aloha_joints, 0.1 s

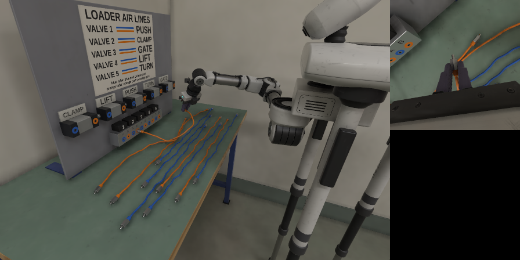R joints 78 99 -78 111 78 -82 59, 760 -212 108, 45 -20 -87, -42 -91 0, 13. Torso joints 562. Base. Camera 276 750 503, 36 -82 -44, -91 -41 2
[1.365, 1.734, -1.369, 1.934, 1.357, -1.426, 1.037, 0.12, 0.562, 0.000, 0.000, 0.000]

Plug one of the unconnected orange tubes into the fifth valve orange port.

[1.333, 1.723, -1.354, 1.949, 1.390, -1.400, 0.924, 0.00, 0.562, 0.000, 0.000, 0.000]
